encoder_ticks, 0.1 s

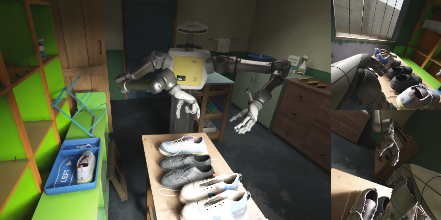R joints 67 39 -47 82 -85 67 142, 628 4 423, 8 10 -99, 8 99 10, 58, tips 10 0 134, 16 102 135, 7 47 80, -11 43 72. L joints 56 87 -80 120 29 -8 118, 617 249 392, 6 -76 -64, -100 -8 0, 83, tips 10 -1 134, 25 -100 135, 6 -101 135, -11 -101 132. Torso joints 685. Base. Camera 1520 -60 869, -90 -6 -43, -9 100 5
2806,2489,1512,2986,1083,2815,3660,58,10,0,134,16,102,135,7,47,80,-11,43,72,2687,3033,1136,3414,2379,1959,3388,83,10,-1,134,25,-100,135,6,-101,135,-11,-101,132,685,0,0,2048

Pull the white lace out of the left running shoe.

2753,2526,1521,2984,1099,2807,3596,59,11,0,134,16,102,135,7,47,80,-11,43,72,2627,2941,1210,3410,2324,1870,3413,83,10,-1,134,25,-101,135,6,-100,135,-11,-101,132,685,0,0,2048
